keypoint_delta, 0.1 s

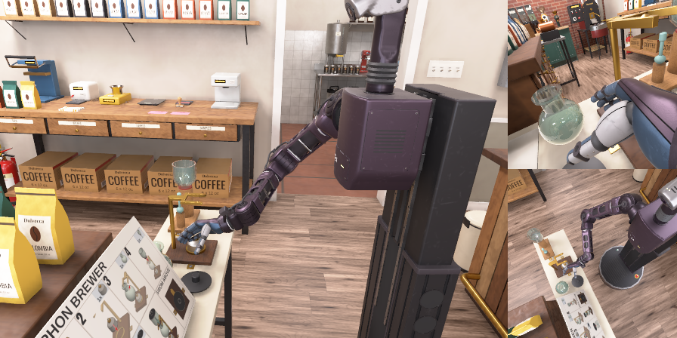R -185 602 890, -59 60 -55, -68 -1 73, 75, tips 12 -5 105, 18 83 106, 3 83 105, -11 83 102, -23 83 88. Base. Camera 706, 1 37 93, 100 -2 0

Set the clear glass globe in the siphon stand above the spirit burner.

R471527499493481488488481496r500499500l500500500 B500500500
